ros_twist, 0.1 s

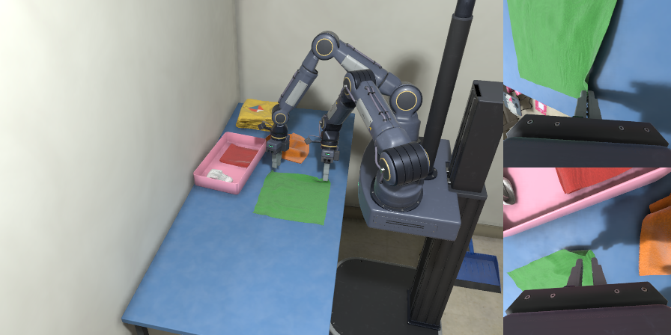R 517 -150 53, 4 13 -99, -32 -94 -13, 16. L 310 -140 24, -2 44 -90, 4 -90 -44, 2. Base. Camera 190 1301 1159, 23 -76 -60, -96 -26 -3

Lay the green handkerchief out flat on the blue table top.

right_twist: {linear: {x: -0.008, y: 0.004, z: 0.015}, angular: {x: -0.08, y: 0.02, z: -0.10}}
right_gripper: {position: 0.016}
left_twist: {linear: {x: 0.000, y: 0.000, z: 0.000}, angular: {x: 0.00, y: 0.00, z: 0.00}}
left_gripper: {position: 0.000}
cmd_vel: {linear: {x: 0.000, y: 0.000}, angular: {z: 0.00}}
